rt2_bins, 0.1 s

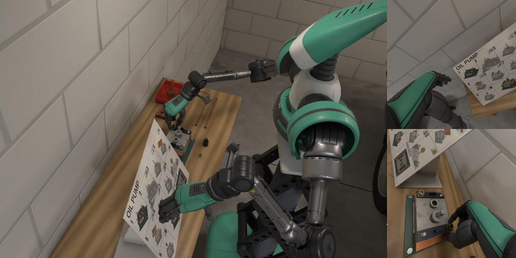R 467 -146 86, -1 -2 -100, 78 63 -2, 9, tips 14 29 124, 17 63 125, 6 44 68, -9 41 61, -22 40 55. L 372 465 342, 0 0 -100, -100 0 0, 96, tips 15 12 123, 21 -106 124, 4 -106 125, -13 -107 122, -28 -104 102. Base. Camera 390 1023 1132, 0 -74 -67, -99 -9 11

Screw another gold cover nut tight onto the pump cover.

0 129 128 128 128 127 169 232 128 130 128 127 128 128 128 128 128 128 128 128 128 128 128 128 128 128 128 128 128 0 128 128 128 128 128 128 128 128 128 128 128 128 128 128 128 128 128 128
